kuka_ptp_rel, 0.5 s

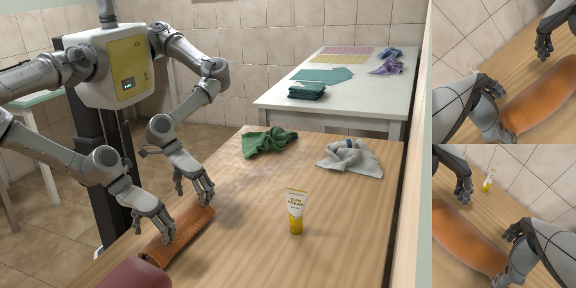R joints 31 94 -76 120 12 -29 85, 503 -460 79, 0 0 -100, 100 6 0, 84, tips 10 1 134, 25 101 136, 6 101 135, -11 102 131. L joints 79 -5 -96 85 38 -81 110, 510 -279 81, 0 0 -100, -99 15 0, 84, tips 10 -1 133, 25 -101 135, 7 -101 135, -11 -102 131. Torso joints 753. Base. Camera 1066 -1055 686, -46 79 -42, 88 46 -9

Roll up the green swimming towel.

R: PTP_REL {A1 1.29, A2 1.49, A3 -0.21, A4 1.43, A5 2.09, A6 -0.19, A7 -1.17}
R: GRIP(84.1)
L: PTP_REL {A1 1.96, A2 0.61, A3 0.27, A4 1.41, A5 1.68, A6 -0.28, A7 0.65}
L: GRIP(84.2)
